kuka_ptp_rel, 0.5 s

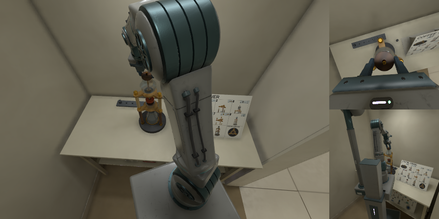R joints -29 14 -25 104 -6 51 42, 557 22 430, 23 -16 -96, -56 -83 0, 57. Torso joints 597. Base. Head -19 52. Camera -5 125 861, 58 -21 -79, -33 -94 0

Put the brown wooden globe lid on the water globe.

PTP_REL {A1 0.09, A2 0.44, A3 0.09, A4 0.64, A5 0.11, A6 -1.02, A7 0.07}
GRIP(46.6)
